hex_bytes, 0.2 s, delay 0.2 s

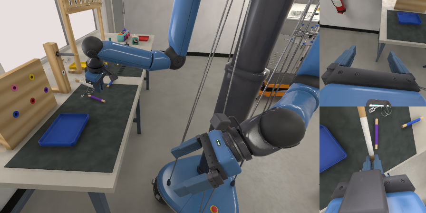R -270 375 668, -17 93 33, 29 -28 92, 11. L 56 331 224, -82 57 -5, 2 11 99, 94. Base. Camera 489, 2 57 82, 100 -4 0

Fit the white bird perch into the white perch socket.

93591A7686A188C6FCFFF800800800800800800000800800800
